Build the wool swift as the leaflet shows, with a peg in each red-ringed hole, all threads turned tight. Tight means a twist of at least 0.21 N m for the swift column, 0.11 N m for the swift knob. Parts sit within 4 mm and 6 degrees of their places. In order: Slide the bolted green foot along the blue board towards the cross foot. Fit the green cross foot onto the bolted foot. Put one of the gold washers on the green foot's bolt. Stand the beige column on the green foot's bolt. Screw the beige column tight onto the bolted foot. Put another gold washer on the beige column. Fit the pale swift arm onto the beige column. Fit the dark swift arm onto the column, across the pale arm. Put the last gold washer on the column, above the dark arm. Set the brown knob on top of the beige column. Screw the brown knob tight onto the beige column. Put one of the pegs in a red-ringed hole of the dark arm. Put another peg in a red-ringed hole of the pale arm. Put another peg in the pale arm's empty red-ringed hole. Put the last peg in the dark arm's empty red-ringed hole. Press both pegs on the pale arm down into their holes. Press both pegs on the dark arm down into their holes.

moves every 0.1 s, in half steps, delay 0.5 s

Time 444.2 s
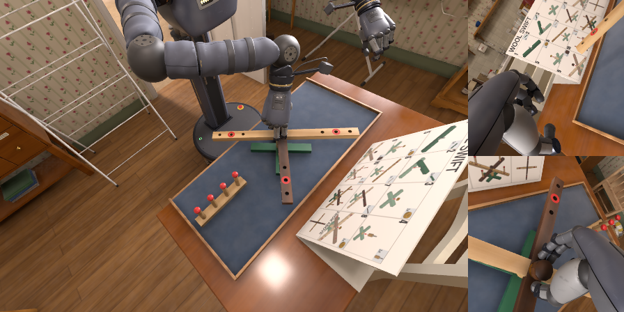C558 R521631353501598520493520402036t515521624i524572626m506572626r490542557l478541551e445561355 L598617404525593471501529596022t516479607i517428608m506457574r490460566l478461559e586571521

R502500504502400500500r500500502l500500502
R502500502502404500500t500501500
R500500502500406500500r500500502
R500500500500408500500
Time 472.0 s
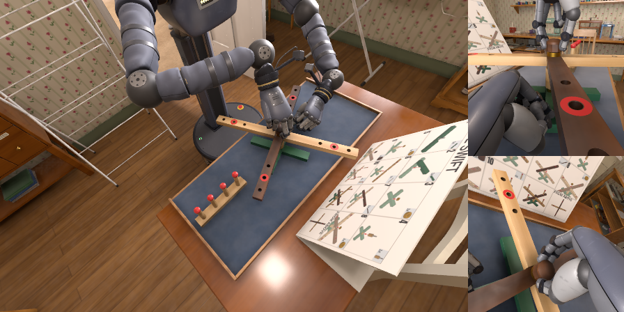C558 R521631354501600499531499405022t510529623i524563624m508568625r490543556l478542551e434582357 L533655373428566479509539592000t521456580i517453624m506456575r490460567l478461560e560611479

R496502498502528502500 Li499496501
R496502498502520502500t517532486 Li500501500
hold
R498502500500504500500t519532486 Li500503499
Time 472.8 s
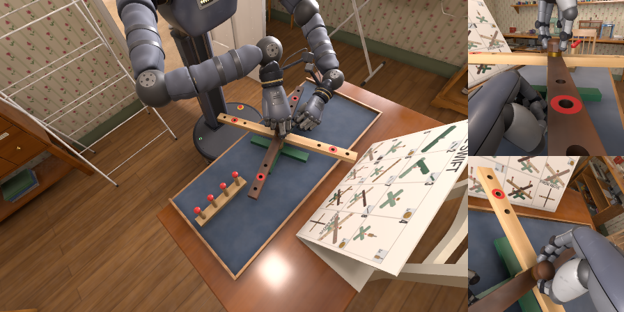C558 R521631354500600499511499401021t508529623i525563625m508568625r490543556l478542551e439584359 L533655373428566479509539592000t521456580i517449625m506456575r490460567l478461560e560611479

R498500498t500499500i500501500m501501500 Li500502499
Rt500498500i500502500m501502500 Li500502499
Rt500497500i500504500m501503500
Rt500497500i500503500m500504500
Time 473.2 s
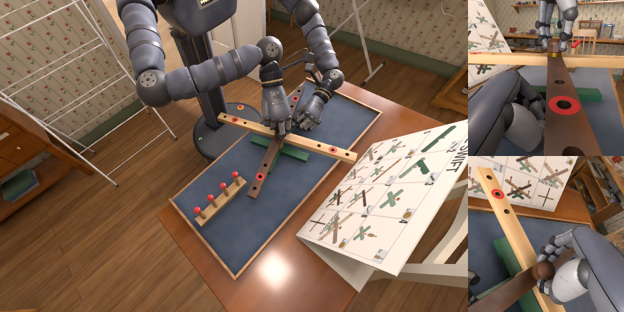C558 R521631354501600499511499401021t509530623i525563625m507568625r490543556l478542551e439584359 L533655373428566479509539592000t521456580i517450625m506456575r490460567l478461560e560611478

Rt503490500i500511500m500508500r500498504l501498503
Rt505491501i499509500m499505500r500499503l501497504
Rt505494501i498506500m499502500r500498507l500499503
Rr500500504l500499502
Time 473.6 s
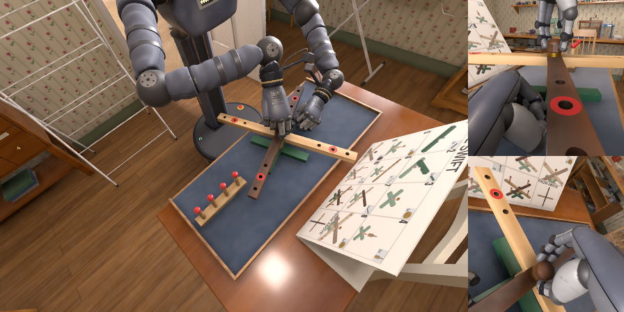C558 R521631353500600499510499401026t509526623i526566625m507570625r490543556l478542551e439584359 L533655373428566479509539592000t521456580i518454624m506456575r490460567l478461560e560611478

Rt502500500r500500504l500500502
Rr500500502
Rr500500502l500500502 L502504502
L504494502
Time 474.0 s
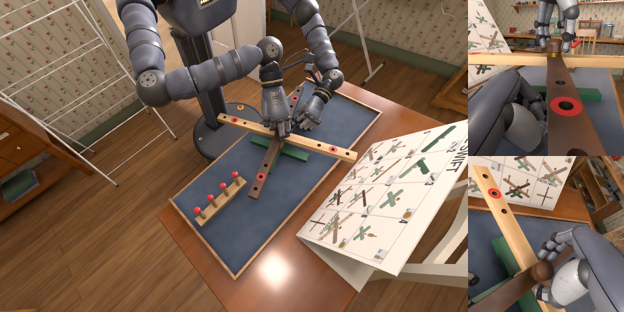C558 R520631353500600499510499400044t512518624i525575625m507577625r490542559l479540554e439584359 L533655373428566479509539592000t521456580i518455624m506456575r490460567l478461560e560611478

Rr500499501l500500502 L510482500
Rr500499501 L522464498i499497501
R500498500r500499501 L532452495
Rl501500501 L532452495i499496502
L528462496i500498501
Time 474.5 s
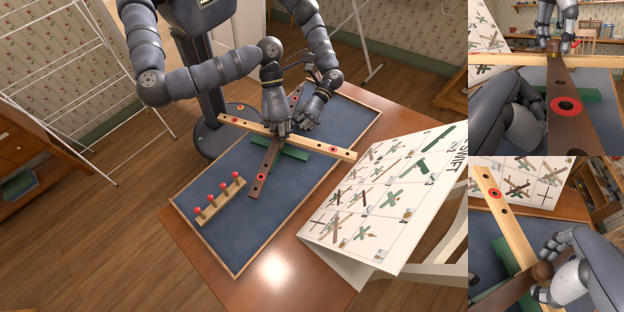C558 R520631354500600499510499400044t515517624i524576625m507577625r490541564l478540557e439584359 L533655373428566479509539592000t521456580i518455624m506456575r490460567l478461560e560611478

L516478498
Rl500499501
hold
hold
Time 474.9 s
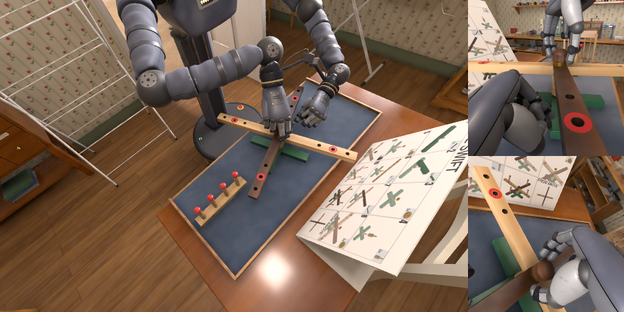C558 R521631354500600499510499400044t515517624i524576625m507577625r490540566l478540559e439584359 L538648373428566480509538592000t521456580i518455624m506456575r490460567l478461560e563608479

hold
R500490500t500499500i500501500m500501500 L504480502500498492500
R500478500 L510458504500496482500e536466521
R498466500498500498500 L520450510497494470500e551448531
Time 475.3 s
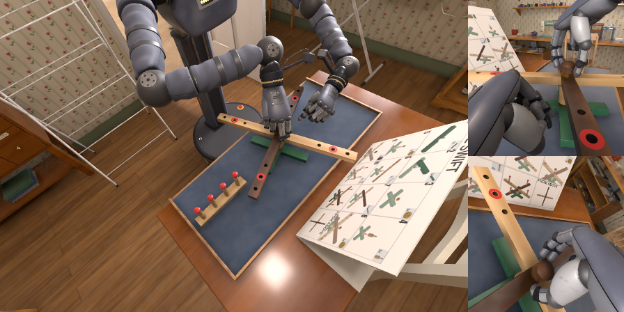C558 R521631353500600499510499400044t515517624i524576625m507577625r490540566l479539560e439584359 L541643372428566480509538592000t521456580i518452624m506456575r490460567l478461560e565605479

R492462496494500494500 L526454514497492458500e553438535
R470468479486498486500 L524466514495490452500e549432531
R445476457478496478500 L522474512495490450500e542428525
R427486445476494478500 L530478515495490448500e540418523
R421492439476496482500 L544474519495490448500e534418521
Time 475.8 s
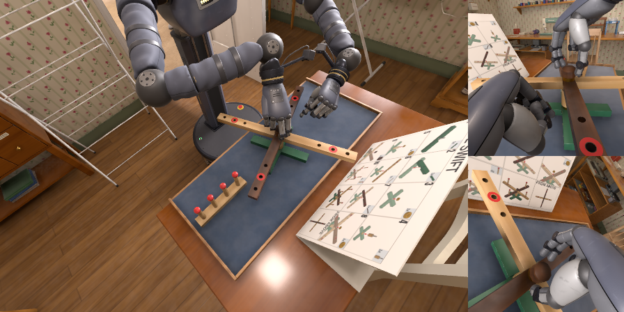C558 R521628353500600499510499401045t515516624i524577625m507577625r490540566l479539560e440583358 L543637373435573478511538592000t521456580i518452624m506456575r490460567l478461560e569602481

R423496437480498488500 L566478525495490456500e527434532
R425500435482498494500 L581484529495490464500
R425502435484496500500 L581494529497490468500
R425502433488496504500e420472515 L568500525497490468500
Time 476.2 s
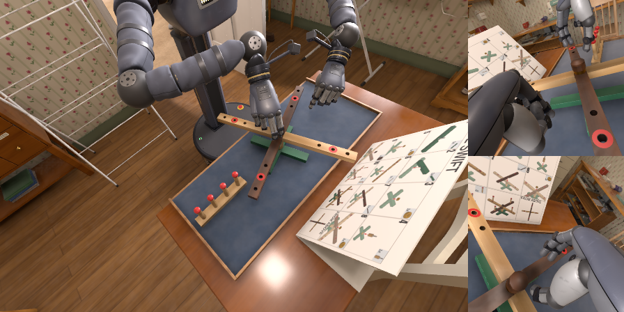C558 R513621347512598487511486402046t515516624i524577625m507577625r490540566l479539560e429580356 L550631376467590472518535592000t521456580i518452624m506456575r490460567l478461560e579588488

R423504431494498506500e428468517 L544504517498492472500
R425506431498500508500e434474519 L524508510498494478500
R425510433502498510500e444474519 L510506504498496488500
R427510431506498512500
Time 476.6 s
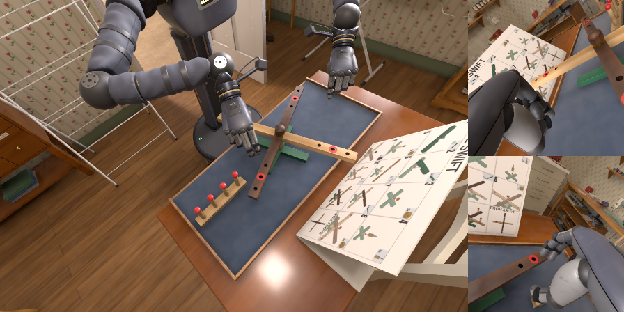C558 R496621332520594473512470405046t515516624i524577625m507578625r490540566l479539560e406578356 L566627381499595467521532592000t521456580i518452624m506456575r490460567l478461560e585574494

R427512429512498514500
R429516431518496514500
R433524437522496512500
R443528443524496510500
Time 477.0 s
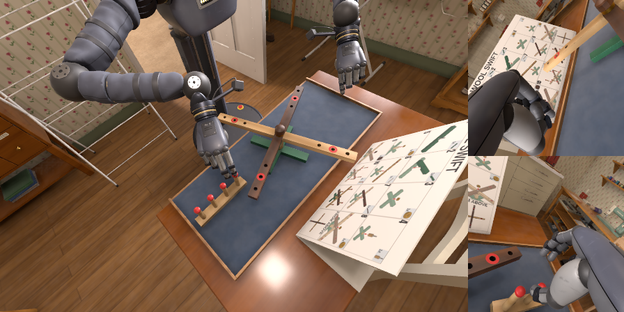C558 R480622317515594470516467407046t515516624i524577625m507578625r490540566l479539560e390572360 L575628384518592466522530593000t521456580i518452624m506456575r490460567l478461560e586574500

R461530459522498508500
R478530476516498506500
R490518490508498504500
hold
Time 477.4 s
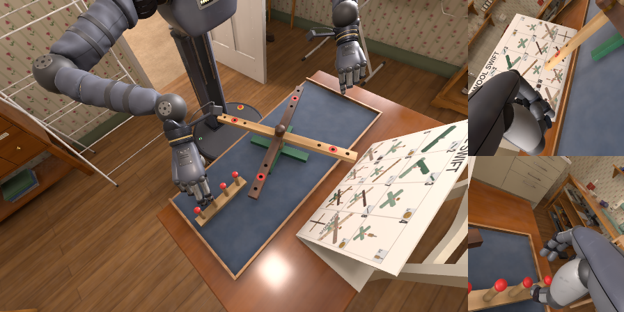C558 R462626301505598483521482404046t515516624i524577625m507578625r490540566l479539560e381567364 L575628384518592466522530593000t521456580i518452624m506456575r490460567l478461560e586575500

R500500502500500500500
hold
R500504500t500504500i500497500m500496500
R500520500t500505500i500496500m500495500
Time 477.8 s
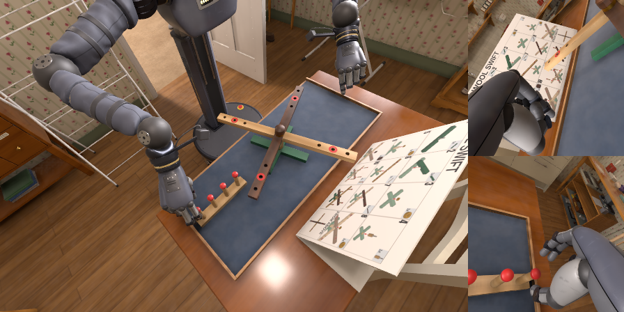C558 R456632295501600495523495403046t515516624i524577625m507578625r490540566l479539560e382567363 L575628384518592466522530593000t521456580i518452624m506456575r490460567l478461560e586575500

R500536500t500505500i500496500m500495500
R500540502502502500500t500504500i500496500m500496500
R502536502t501507499m500497499r500500499l500500499
R500532500500500500500t500501500m500499500r500501500
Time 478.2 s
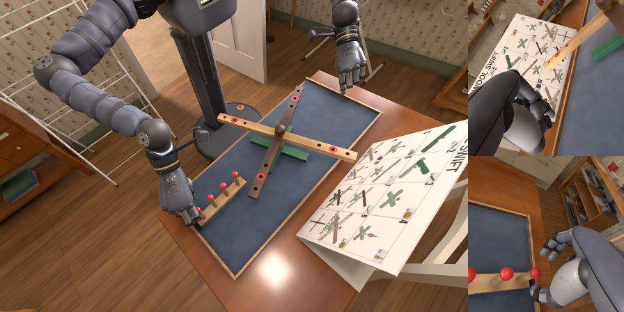C558 R456632295501600495524495403046t515516624i524577625m507577625r490540566l479539560e382567363 L575628384518592466522530593000t521456580i518452624m506456575r490460567l478461560e586575500

R500528500t500505499i500497500m500497499e508500496
R500526500t501513497i499493499m500493498r500500497l501501498e506502498
R500522500t500502500i500499500m500499500r500499500l501500500
R498516502t500494502i500503501m500503502r500500501
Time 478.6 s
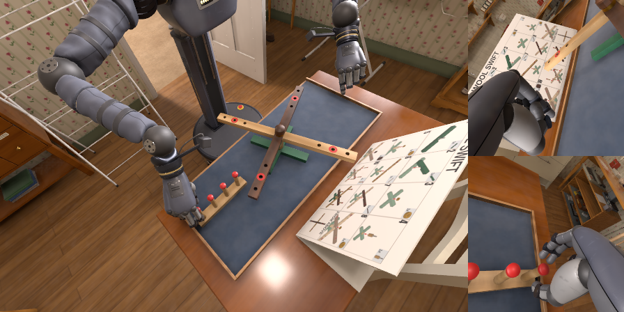C558 R456639295501600496523496403034t515522624i524571625m507571625r490540566l479539560e383569363 L575628384518592466522530593000t521456580i518452624m506456575r490460567l478461560e586575500

Rt499491502
R500500500l500500501
Rm500501500
Rt500505500i500495500m500495500
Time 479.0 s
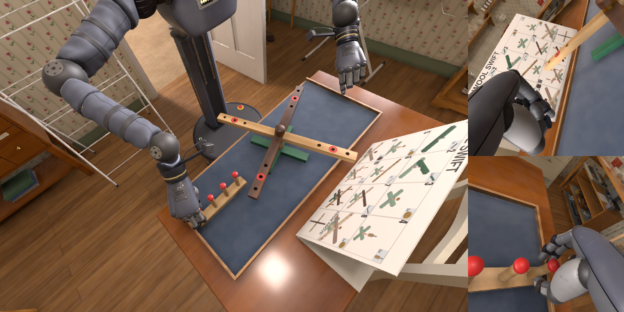C558 R456646295501600496523496403019t516532622i523566625m507566623r490540564l479539558e385571362 L575628384518592466522530593000t521456580i518452624m506456575r490460567l478461560e586575500

Ri500494500m500494500
R500498498t500505500i500493500m500494500
R500498498498500500500t500504500i500493500m500494500
R502498500t500504500i500493500m500494500
Rt500504500i500493499m500494499
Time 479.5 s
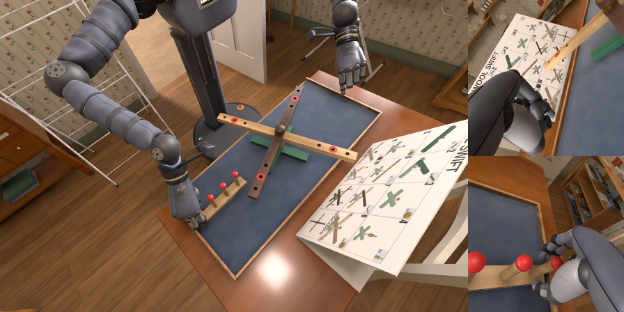C558 R456647295501600496523496403032t515524624i524570626m507570626r490540566l479539560e386572362 L575628384518592466522530593000t521456580i518452624m506456575r490460567l478461560e586575500

Rt500504500i500493499m500494499
Rt500504500i500494500m500494500
Rt500502500i500499500m500499500
Rt500507498i499499499m499499499r500500499l500500499
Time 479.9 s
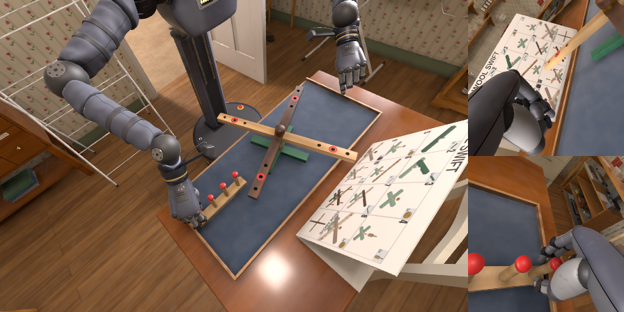C558 R456647295501600496523495403018t515530624i524562626m507563626r490540566l479539560e386572362 L575628384518592466522530593000t521456580i518452624m506456575r490460567l478461560e586575500

Rt501510496i499498498m499497497r500500497l500500497
Rt501509497i499497498l501500497
Rt501509498i499494498m500494498r500500497
Rt500508498r500500497l501501497
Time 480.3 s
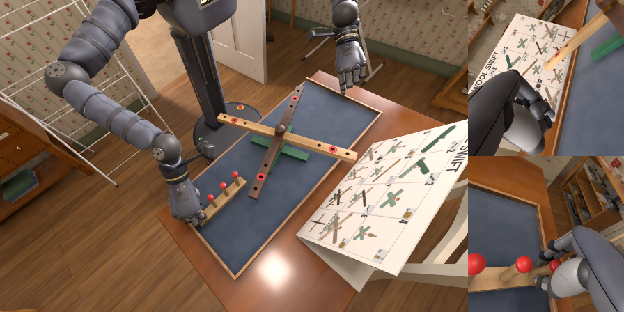C558 R456646295501600495523495403008t515532625i524555626m507556626r490540566l479539560e386572362 L575628384518592466522530593000t521456580i518452624m506456575r490460567l478461560e586575500

hold
R500498500r500500497l500500498
R500490500r500500497l500500498
R500476500
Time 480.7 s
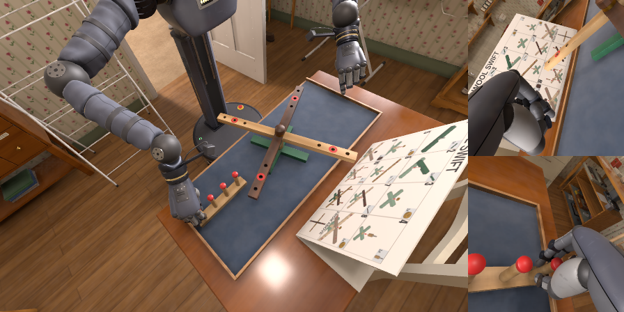C558 R456647295501600495523495403007t515534624i524556625m506557625r490540564l479539557e386572362 L575628384518592466522530593000t521456580i518452624m506456575r490460567l478461560e586575500

R498462500i499496499r499501498l500501498
R498450500
R502444502
R500442500t500509497r500501499l500501499
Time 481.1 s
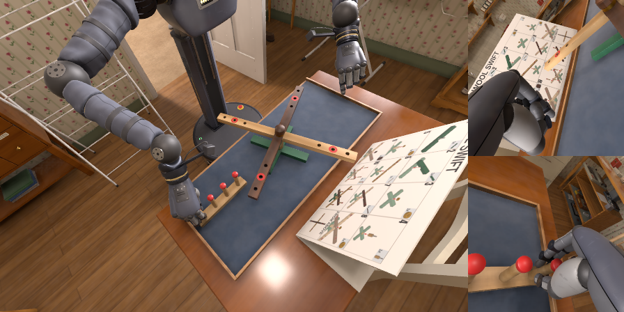C558 R456647295501600495523495403007t515534624i524555625m506557626r491540560l479540554e386572362 L575628384518592466522530593000t521456580i518452624m506456575r490460567l478461560e586575500

R500440500
R502442504500498500500
R514446520490490498500r500501499
R529454538482480496500
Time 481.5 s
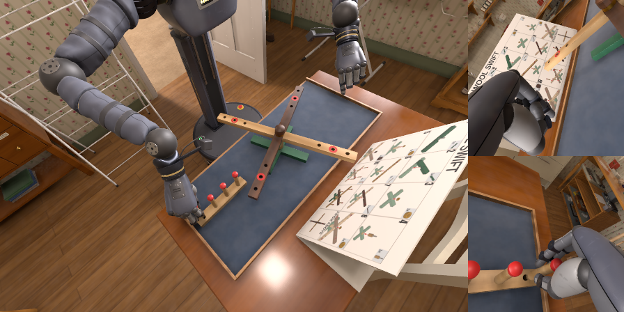C558 R456639295501600495523495403007t515534624i524555626m506557626r490541558l479540552e384569362 L575628384518592466522530593000t521456580i518452624m506456575r490460567l478461560e586575500

R547464559478474494500
R561474577478474494500
R567482583480476494500
R569488583484476494500e510500494
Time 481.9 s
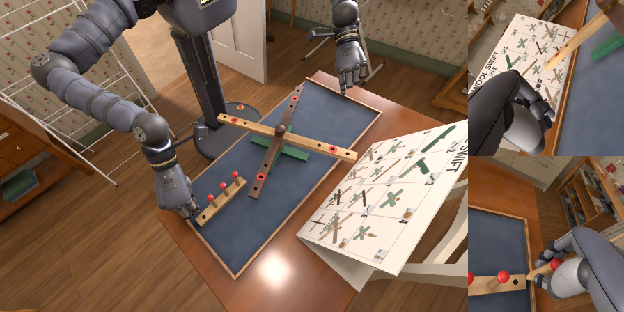C558 R456626295501600495524495403007t515534624i524555626m506557626r490542557l478541551e381566363 L575628384518592466522530593000t521456580i518452624m506456575r490460567l478461560e586575500

R569492583488476494500
R569490583490476494500
R570494585494478496500
R569496583496478498500
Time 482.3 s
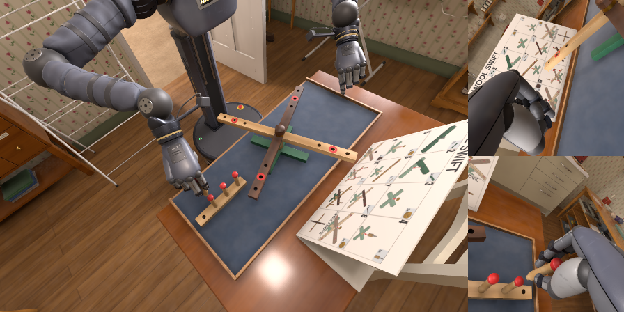C558 R466618307507598480539479410007t515534624i524555626m506557626r490542556l478541551e377564366 L575628384518592466522530593000t521456580i518452624m506456575r490460567l478461560e586575500

R569496581498478498500
R569496581500478498500
R569498581504478500500e560516479
R569498581504478500500e564512479
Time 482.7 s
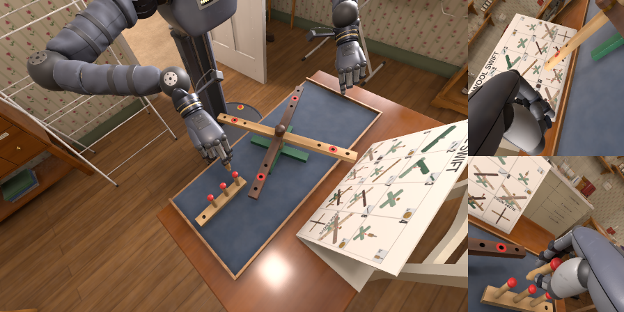C558 R481615325515595472553468422007t515534624i524555626m506557626r490542556l478541551e380566364 L575628384518592466522530593000t521456580i518452624m506456575r490460567l478461560e586575500

R569498579506478502500e570512481
R569500581506478504500e578512483
R571502581508476508500
R571502579508476510500
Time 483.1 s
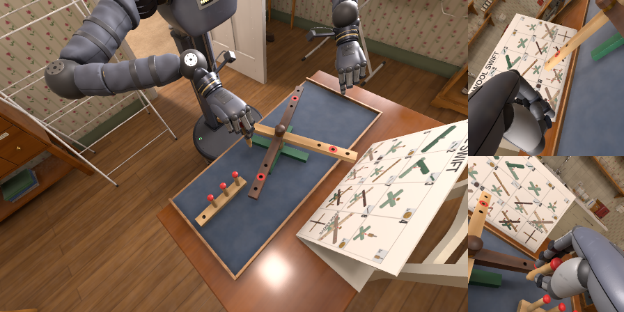C558 R496614343521594473565466432007t515534624i524555626m506557626r490542556l478541551e390571360 L575628384518592466522530593000t521456580i518452624m506456575r490460567l478461560e586575500

R571502579508476510500
R571504579510476514500e598498498
R569508575510476518500e602490504
R563510569508474518500e590490508
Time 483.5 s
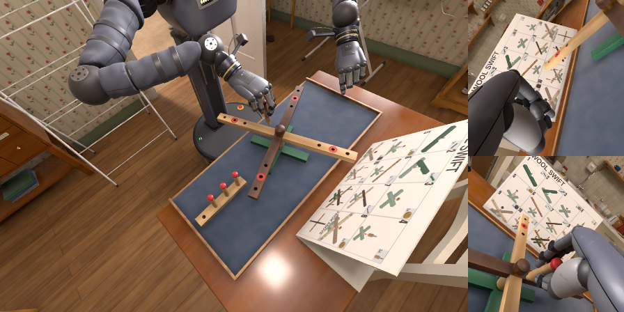C558 R512614361524595480576469442007t515534624i524555626m506557626r490542556l478541551e406573355 L575628384518592466522530593000t521456580i518452624m506456575r490460567l478461560e586575500

R547512551506476516500
R529512532506482514500
R512506514504490508500
hold
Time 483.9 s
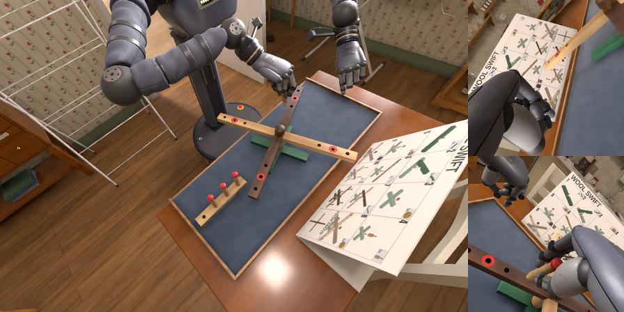C558 R527615378518598491587480456007t515534624i524555626m506557626r490542556l478541551e426575354 L575628384518592466522530593000t521456580i518452624m506456575r490460567l478461560e586575500

Rt499508498i499495498m500494497
R500500500
R500502500
R500508500
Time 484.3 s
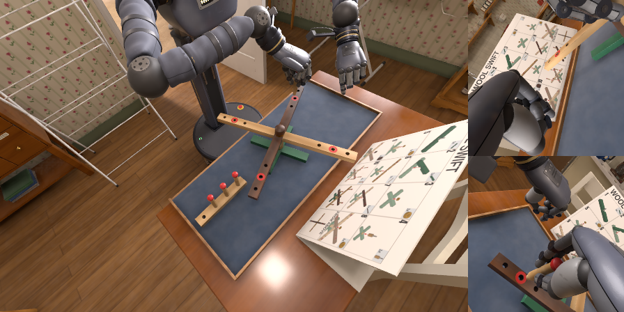C558 R537618390505600498595494470007t515534624i524555626m506557626r490542556l478541551e442573356 L576628384518592466522530593000t521456580i518452624m506456575r490460567l478461560e586575500

R502514498
R502518498
R502518498500500498500
R500514500
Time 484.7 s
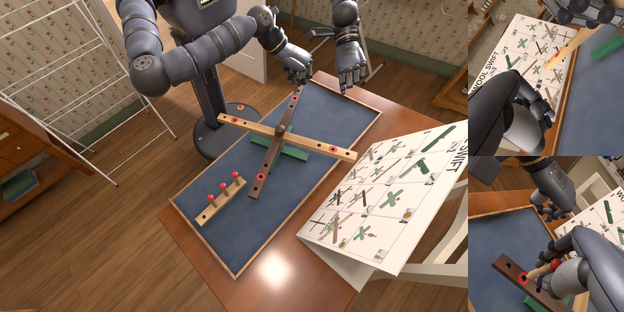C558 R538618391505600499596495472007t515533624i524554625m506556625r490542556l478541551e442573356 L575628384518592466522530593000t521456580i518452624m506456575r490460567l478461560e586575500

R500510500
R500508500t501510498m500495498
R500510500
R500508500
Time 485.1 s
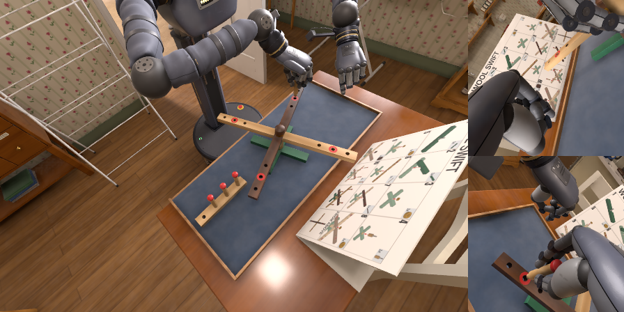C558 R538621390505600499596495472007t515533624i524554625m507556625r490542556l478541551e442574357 L575628384518592466522530593000t521456580i518452624m506456575r490460567l478461560e586575500

hold
hold
hold
R502496500502500504500
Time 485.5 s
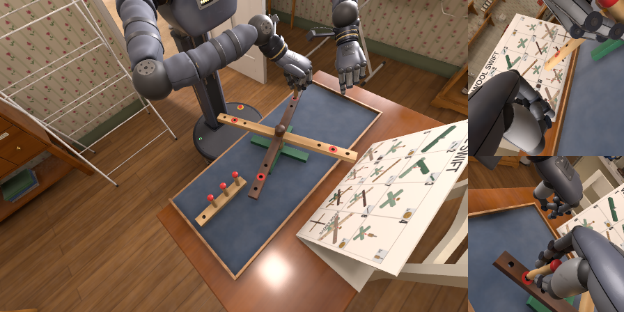C558 R538624390505600499596494472007t515533625i524554625m507556625r490542556l478541551e442576357 L575628384518592466522530593000t521456580i518452624m506456575r490460567l478461560e586575500

R506492500502500508500
hold
R502502502
R500508500
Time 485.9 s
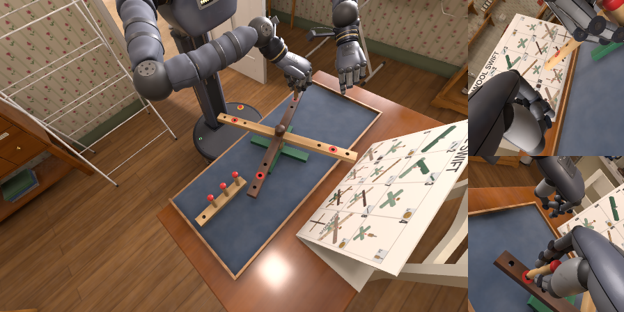C558 R538625390505600499596494472007t515533625i524554625m507556625r490542556l478541551e442577357 L575628384518592466522530593000t521456580i518452624m506456575r490460567l478461560e586575500

R500510500
R500506500
hold
hold
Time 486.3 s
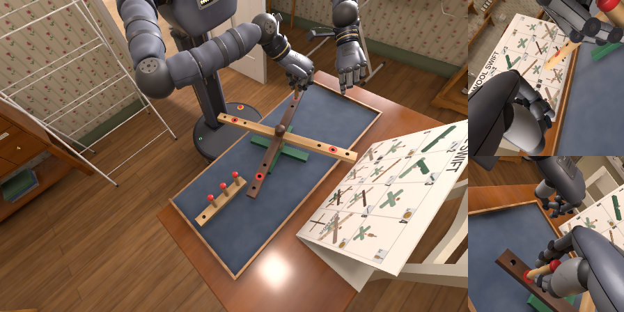C558 R539624390502600500596498472007t515533625i524554625m507556625r490542556l478541551e444575357 L576628384518592466522530593000t521456580i518452624m506456575r490460567l478461560e586575500

Rt501505499i499498500m499497499
R498496500t501500500i500500501m500499500
R498488500t500498500i500501500m500502500
R500478500t500497500i500503500m501503500
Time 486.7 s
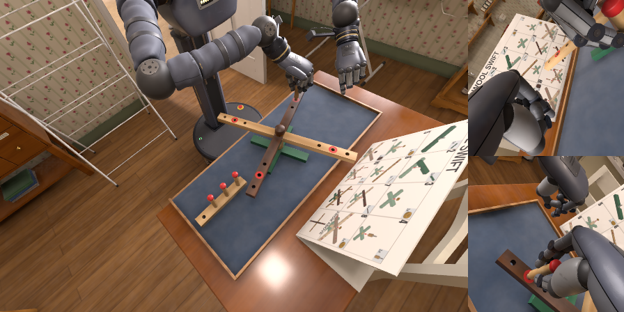C558 R539625390502600500596498472007t515533625i524554625m507556625r490542556l478541551e444576358 L575628384518592466522530593000t521456580i518452624m506456575r490460567l478461560e586575500

R500464500t500497499i500504499m500504499
R500452500t500494500i500510500m500508500r500499502l500499502e502470494
R498448498500502498500t500487500i500516500m500515500r500497503l501497503e500468494
R492450494498508494500t500489500i500516500m500514500r500499506l500498505e492478494
R471462470494518484500r500499504e458494489
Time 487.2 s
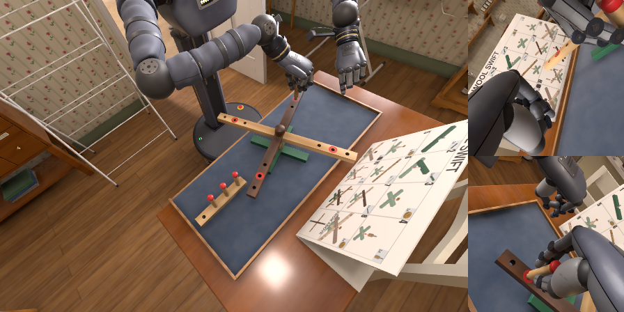C558 R539623390502600500596498471011t515531625i524555626m507559626r490542556l478541551e444575357 L575628384518592466522530593000t521456580i518452624m506456575r490460567l478461560e586575500

R447476445490526476500t500498500m499503500l500500502e424502485
R431488429490528476500r500500502l501500502
R425494421490528478500r500500502
R427498419490528482500t500501499r500500502l501500502
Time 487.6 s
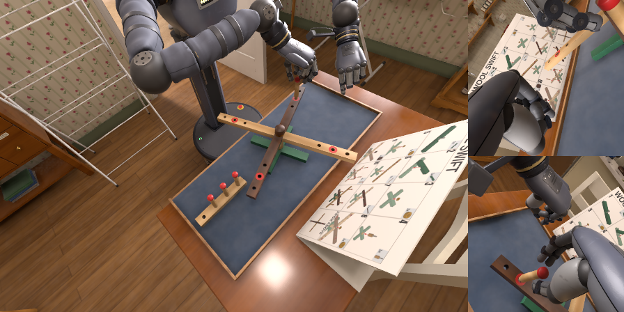C558 R539614390503600499595497470033t515522625i524568626m507570626r490540559l479539554e444571356 L575628384518592466522530593000t521456580i518452624m506456575r490460567l478461560e586575500

R429500421490526488500r500500502l500500502e408500506
R429502421492524492500r500500502e412492510
R429506419494524494500e416492513
R429508419496526496500e426494517
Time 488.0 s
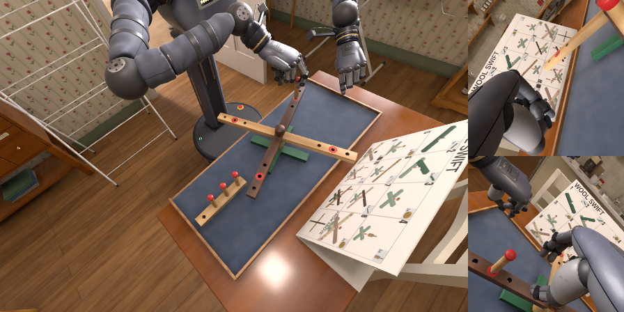C558 R528609377518598490586479454043t515518625i524575625m506576625r490540563l479539557e430570354 L575628384518592466522530593000t521456580i518452624m506456575r490460567l478461560e586575500

R431508419496524498500e432492519
R431510419498524500500e436486519
R431512419502524502500
R431514417504524504500
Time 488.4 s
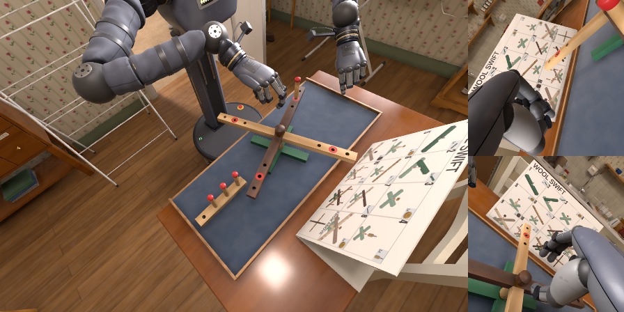C558 R510609357524595479572468438042t515519624i524575625m506576625r490540566l479539559e404571355 L575628384518592466522530593000t521456580i518452624m506456575r490460567l478461560e586575500

R433516417506524504500
R433520419508526506500
R433524419512526508500
R435532419516526508500
